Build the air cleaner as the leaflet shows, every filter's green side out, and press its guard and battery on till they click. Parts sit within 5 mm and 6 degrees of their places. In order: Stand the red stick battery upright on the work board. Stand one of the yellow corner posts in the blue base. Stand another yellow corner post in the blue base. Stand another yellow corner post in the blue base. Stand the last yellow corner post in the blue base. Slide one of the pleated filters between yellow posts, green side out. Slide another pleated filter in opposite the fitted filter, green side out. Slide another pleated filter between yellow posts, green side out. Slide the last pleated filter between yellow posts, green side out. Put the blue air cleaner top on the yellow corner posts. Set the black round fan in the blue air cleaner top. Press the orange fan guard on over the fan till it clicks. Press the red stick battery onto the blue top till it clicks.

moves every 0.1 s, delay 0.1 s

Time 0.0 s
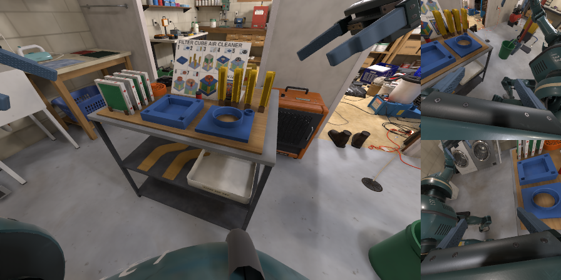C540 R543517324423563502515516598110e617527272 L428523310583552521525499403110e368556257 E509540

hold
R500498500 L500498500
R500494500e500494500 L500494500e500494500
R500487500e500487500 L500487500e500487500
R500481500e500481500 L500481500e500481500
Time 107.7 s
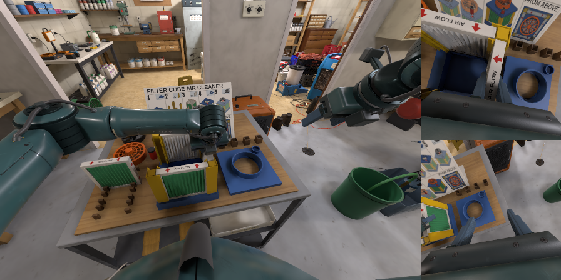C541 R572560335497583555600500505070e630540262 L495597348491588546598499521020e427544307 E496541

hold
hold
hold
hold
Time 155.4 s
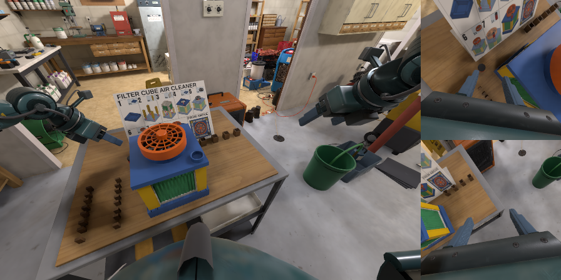C541 R571559335497584554600501505080e630534260 L414589350526587543588497453052e369537257 E496541

L492547515500508500500
L498544514500506500500
L502538511501505500500
L504528508
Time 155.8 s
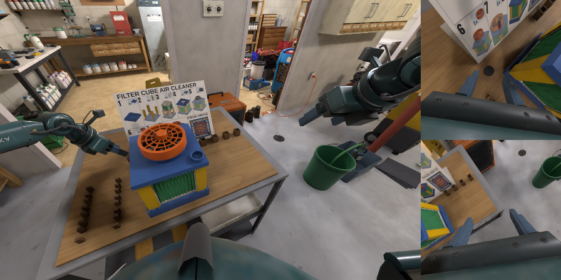C541 R571559335497584554600501505080e630534260 L411609356530587540582497443052e372542264 E496541

L503517505500502500500
L501508502
L501503501
hold
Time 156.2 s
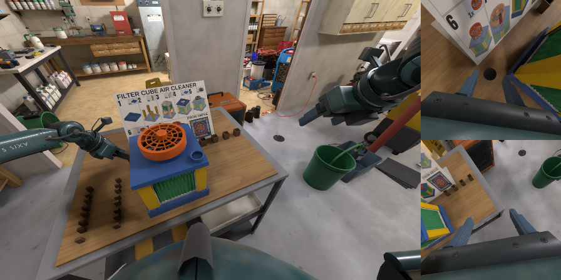C541 R571559335497584554600501505080e630534260 L412616358532587539581497441052e374545268 E496541

hold
hold
L501506502
L502513504501500501500
L504519505
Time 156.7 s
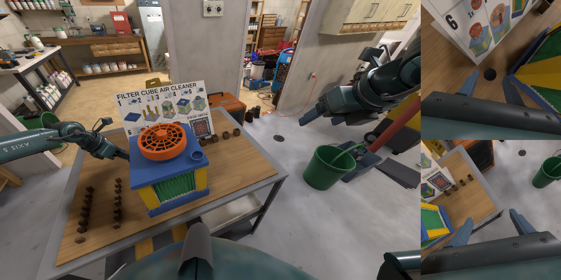C541 R571559335497584554600501505080e630534260 L412616358531587539581497441052e374546269 E496541

L504520506501499500500
L504517505501499500500
L502511503
L501505501
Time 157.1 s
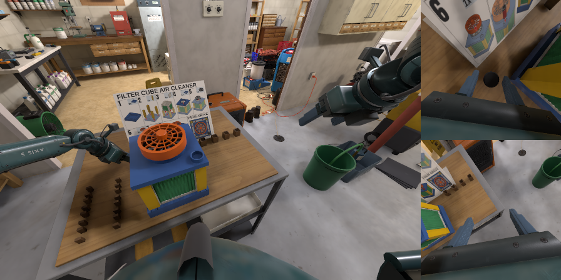C541 R571559335497584554600501505080e630534260 L414624360531586540581499442052e376549272 E496541

L500502501
hold
L500500500
L500499500500500500460
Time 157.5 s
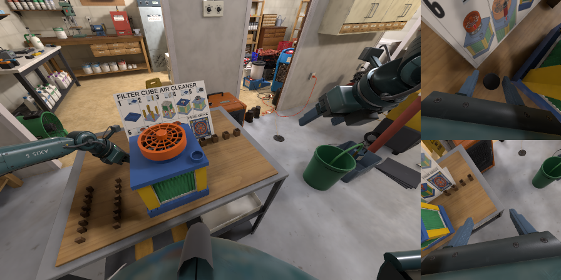C541 R571559335497584554600501505080e630534260 L414626361530586541581499442052e377550272 E496541

L500499500500500500460
L500500500500500500460
L500500500500500500460
hold
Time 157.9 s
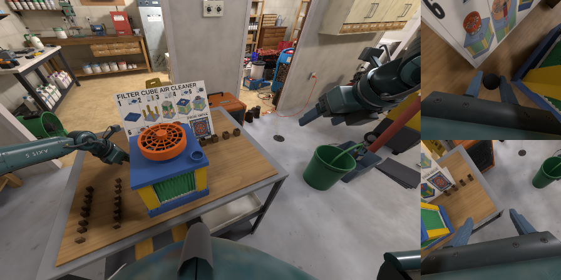C541 R571559335497584554600501505080e630534260 L414626361530586541581499442032e377550272 E496541

hold
hold
hold
L500490498
L500479495
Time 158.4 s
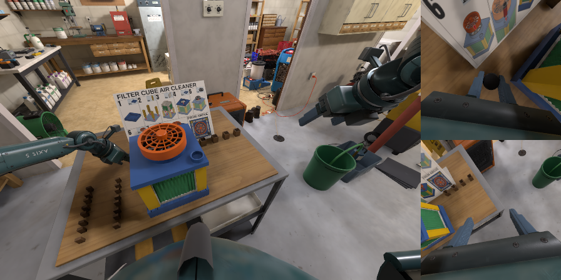C541 R571559335497584554600501505080e630534260 L414626361530586540581499442031e377550272 E496541

L500465489
L500457483e487480479
L501452479500499500500
L504452477500498500500
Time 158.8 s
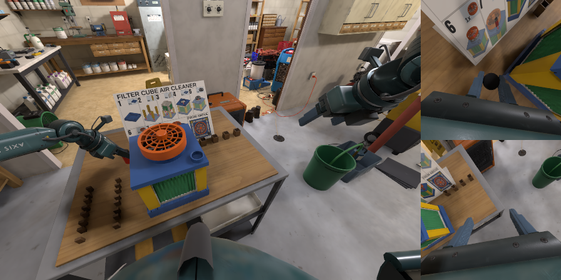C541 R571559335497584554600501505080e630534260 L414610355530586541581499442031e373544266 E496541

L507453477500496500500
L509453478499495500500
L512454478499495500500
L516455479500494500500
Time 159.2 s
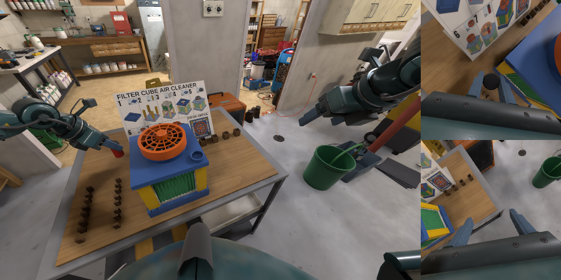C541 R571559335497584554600501505080e630534260 L417590345527586543585499447031e368538256 E496541

L520456480500493500500
L525457481500493500500e501485499
L530461483500493500500
L534464485499493500500
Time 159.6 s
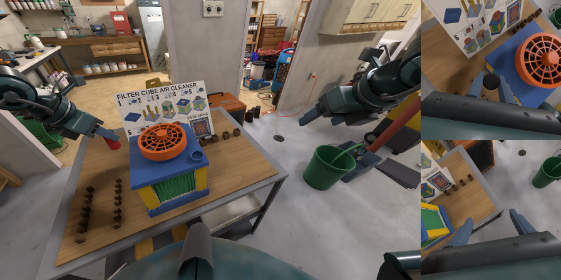C541 R571559335497584554600501505080e630534260 L426571337523586546590500456031e368533253 E496541

L538468487499493500500
L541471489500492500500
L544475490500492500500
L546479491500492500500e525471531
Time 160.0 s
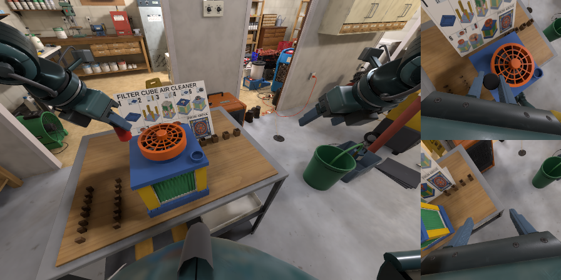C541 R571559335497584554600501505080e630534260 L443558331518586548594499466031e372525261 E496541

L548485494500492500500e529470532
L550491496501492500500e535472534
L551499498501493500500e540475534
L550506499500493500500
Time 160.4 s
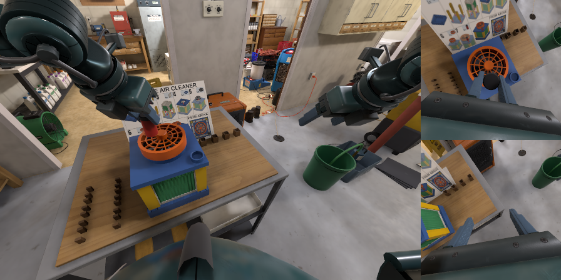C541 R571559335497584554600501505080e630534260 L465552328512586550597500477031e385513275 E496541

L548514501500493499500
L544522502500494499500
L535529502500496500500
L526530502501496500500
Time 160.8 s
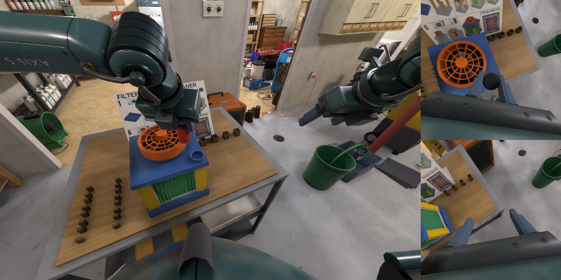C541 R571559335497584554600501505080e630534260 L485559329508586550599499486031e404507289 E496541

L515525501
L506517501500499499500e508505506
L501509500e502501501
L500503500500500500500
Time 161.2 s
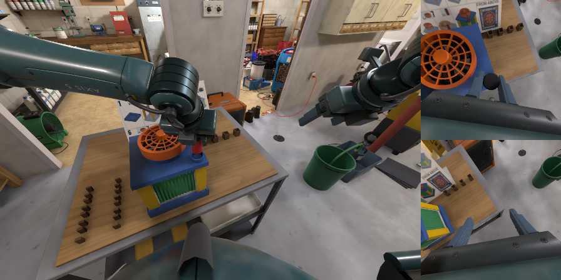C541 R571559335497584554600501505080e630534260 L490569330506586550599499490031e413510295 E496541

hold
hold
hold
L499505499499500500500
L498510499
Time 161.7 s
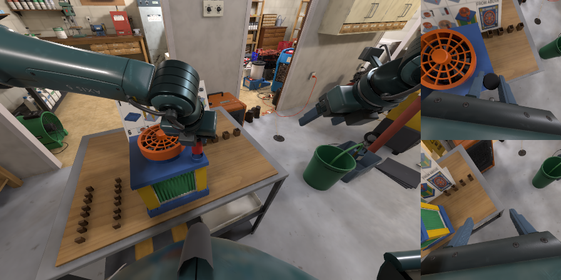C541 R571559335497584554600501505080e630534260 L490569330506586551599499490031e413509295 E496541

L498512499
L499511499
L500511499499500500500
L500512500
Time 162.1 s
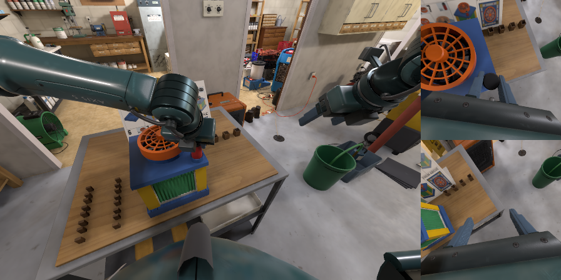C541 R571559335497584554600501505080e630534260 L490574329506586550599499490031e413512296 E496541

L500514499498500500500
L500516499497500500500
L500518499496500500500
L500520499
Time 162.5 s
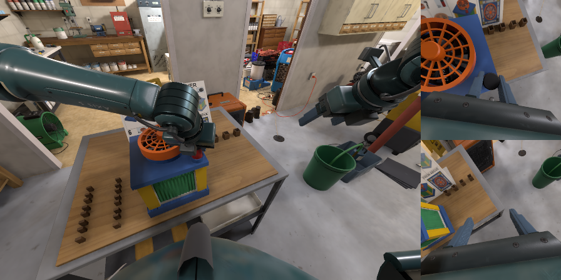C541 R571559335497584555600501505080e630535261 L490577330507586550599498490031e413514298 E496541

L500521499495500501500
hold
hold
L499522499
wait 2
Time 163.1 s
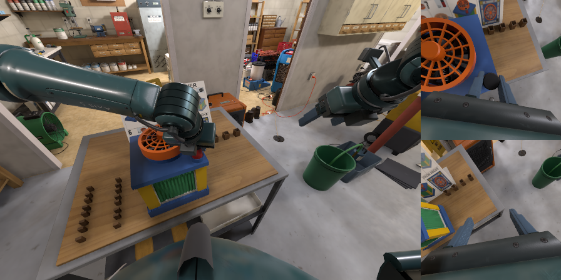C541 R571559335497584555600501505080e630535261 L490577330506586550599498490031e413514298 E496541

L500515499496500501500
L500508499497500501500
L500502500498500500500
L500497500499500500500
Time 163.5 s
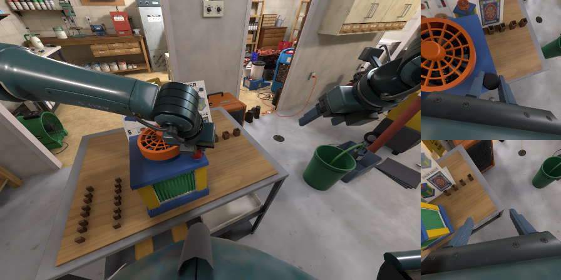C541 R571559335497584554600501505080e630534260 L490577329506586550600498490031e413514297 E496541

L500496500500500500500
hold
L500496500
hold
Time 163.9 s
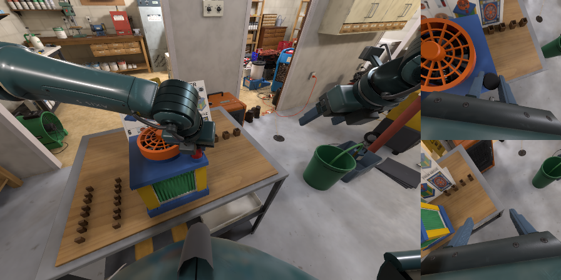C541 R571559335497584554600501505080e630534260 L490576329506587549599498490031e413513297 E496541

hold
hold
L500498500
L500497500
hold
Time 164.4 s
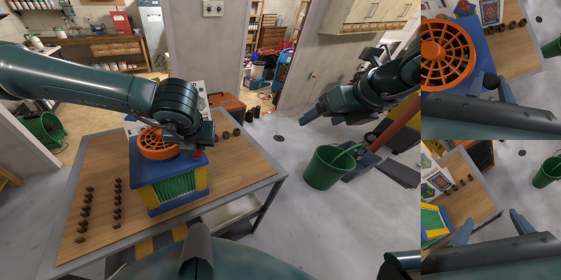C541 R571559335497584554600501505080e630534260 L490575329507587549600498490031e413513297 E496541

L500498500
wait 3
L500501499
L500503499
L500504499e502498500
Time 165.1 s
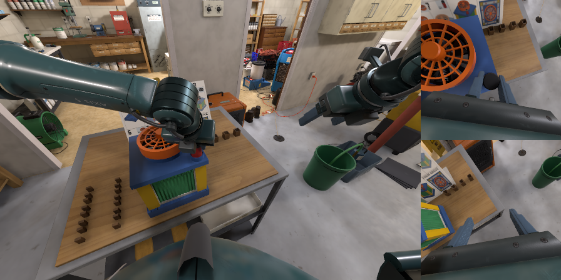C541 R571559335497584554600501505080e630534260 L490575329506587550600498490031e413513297 E496541

L500504500500500500513
hold
hold
hold
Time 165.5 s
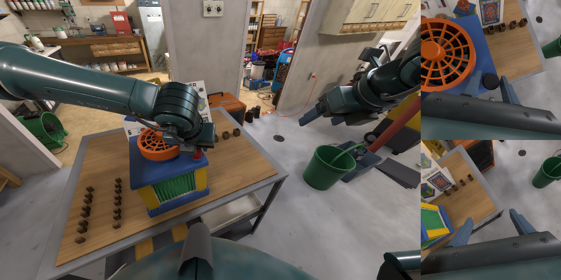C541 R571559335497584554600501505080e630534260 L490577330506586550600498490044e413513297 E496541

hold
hold
L500491500
L500480500
L499471500
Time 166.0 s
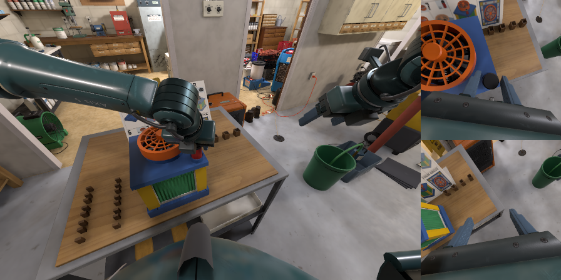C541 R571559335497584554600501505080e630534260 L490574329506587550599498490044e413512297 E496541

L495468500
L485467499500499500500
L474470498501498500536
L462478497501498500500
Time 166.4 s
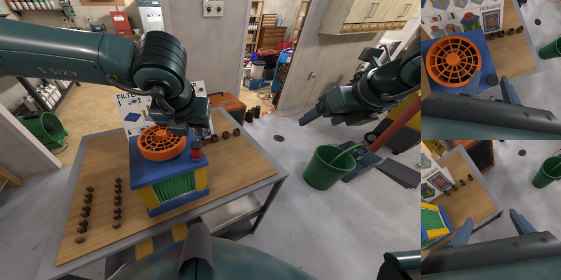C541 R571559335497584554600501505080e630534260 L485560329506586550600498491044e409507292 E496541

L452488496500497500500e459503472
L448495496501496500500e456508468
L447499496501496500500e458514467
L447501496501496500500e460518465
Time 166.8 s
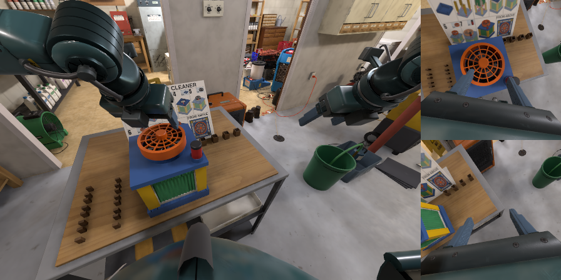C541 R571559335497584554600501505080e630534260 L465555327504585552600498495077e393508281 E496541

L447501496501496500500e463520463
L447502496501496500500e468522462
L447502497501496500500e471524460
L448503497501496500500e475524459
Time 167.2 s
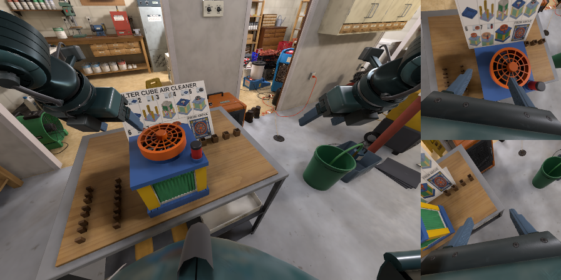C541 R571559335497584554600501505080e630534260 L442556326501585553600498501080e376517265 E496541

L449503496
L452503496500497501500
L458503497500497500500
L470501499501498500500
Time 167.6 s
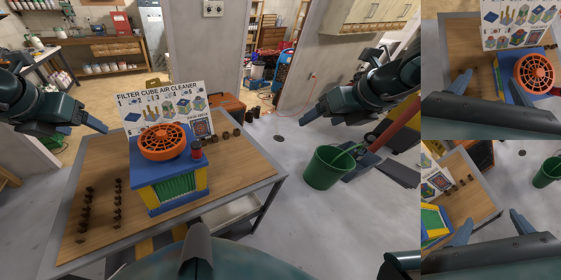C541 R571559335497584554600501505080e630535260 L420558324498584554600498506080e367528248 E496541

L480500499
L490500500
hold
hold
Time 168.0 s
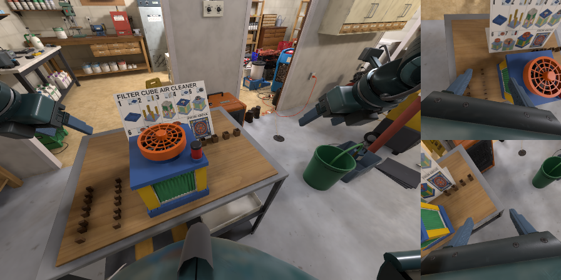C541 R571559335497584554600501505080e630535260 L412558324498584555600498507080e365533240 E496541

hold
hold
hold
hold
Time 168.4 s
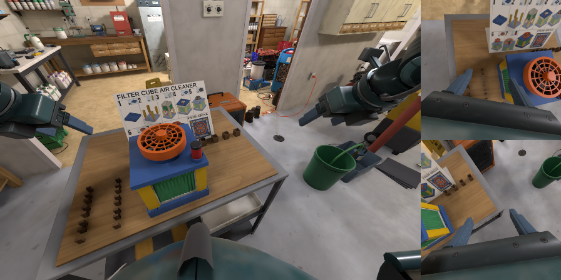C541 R571559335497584554600501505080e630534260 L412558324498584555600498507080e365533241 E496541

hold
hold
hold
hold
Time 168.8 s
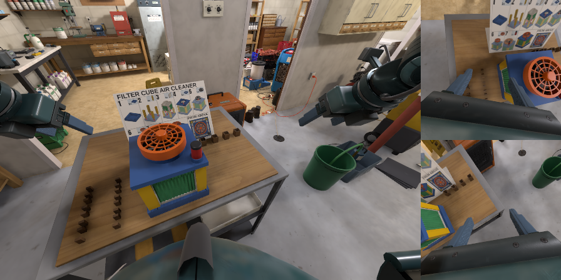C541 R571559335497584554600501505080e630534260 L413558324498584555600498507080e365533241 E496541

done
